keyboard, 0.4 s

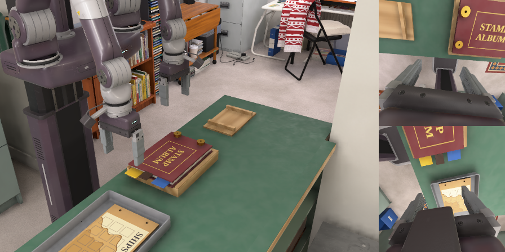R -173 581 868, 1 100 0, 83 -1 -55, 94. L -50 580 1204, 0 100 -1, -63 -1 -78, 94. Base. Camera 747, 0 50 87, 100 1 0

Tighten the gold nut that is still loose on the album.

esc
